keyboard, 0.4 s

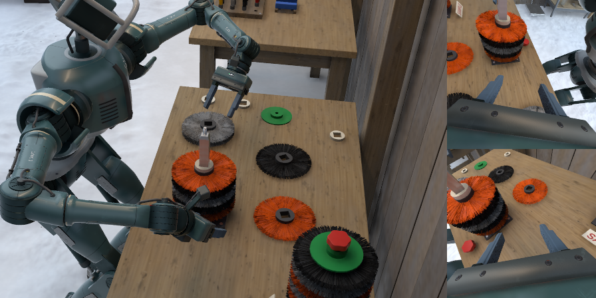R -4 1037 1023, 47 67 58, 78 0 -63, 74. L 18 996 1471, -40 66 -64, -85 -1 53, 74. Base. Camera 1932, 2 62 79, 100 -3 0

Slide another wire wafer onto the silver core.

L> a19 f55 w69 e14
